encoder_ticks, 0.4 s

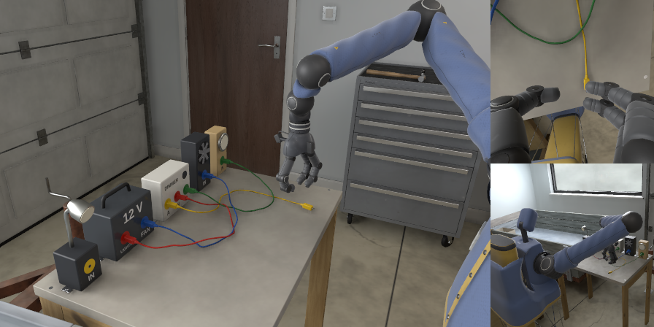R joints 135 47 -129 124 -71 26 -91, 615 -283 83, -5 3 -100, -31 -95 -1, 38, tips 0 -31 158, 15 30 160, -15 29 160. Torso joints 473. Base. Camera 254 779 667, 41 -81 -42, -89 -46 2
3586,2579,584,3454,1243,2341,1009,38,0,-31,158,15,30,160,-15,29,160,473,0,0,2048

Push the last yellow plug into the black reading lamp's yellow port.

3556,2595,548,3432,1224,2371,843,38,0,-31,158,15,30,160,-15,29,160,473,0,0,2048
